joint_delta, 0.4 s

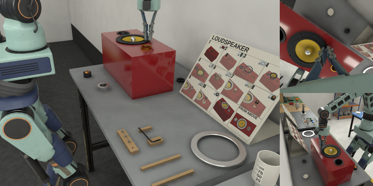R joints -29 39 -29 90 22 57 125, 565 81 227, 0 0 -100, 74 -67 0, 6. Torso joints 396. Base. Camera 16 -979 549, 38 80 -47, 90 -43 0

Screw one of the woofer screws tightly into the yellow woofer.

R498501499499497501501515 B500500500
